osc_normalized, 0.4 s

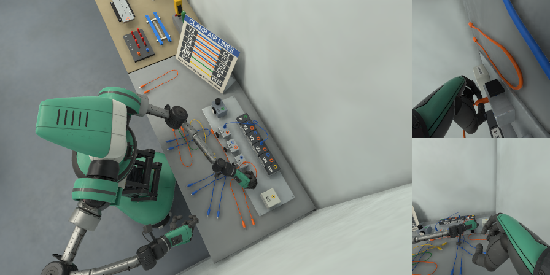R 410 -259 321, 7 70 -71, 98 10 19, 12, tips 18 27 106, 18 66 108, 6 43 74, -10 40 66, -22 39 60. L 733 -21 57, 86 35 -38, -39 92 -2, 0, tips 16 -36 106, 19 -57 108, 7 -45 63, -10 -43 56, -22 -42 51. Base. Camera 494 -351 1425, -3 37 -93, 100 8 0

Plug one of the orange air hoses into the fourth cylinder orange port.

[0.000, 0.000, 0.000, 0.000, 0.000, 0.000, 0.73, 0.000, 0.000, 0.000, 0.000, 0.000, 0.000, 0.000, 0.000, 0.000, 0.000, 0.000, 0.000, 0.000, 0.000, 0.000, -0.003, 0.001, 0.000, 0.000, 0.000, 0.000, 0.93, -0.019, 0.126, 0.064, -0.020, -0.115, 0.070, 0.000, 0.000, 0.000, 0.000, 0.000, 0.000, 0.000, 0.000, 0.000, 0.000, 0.000, 0.000]
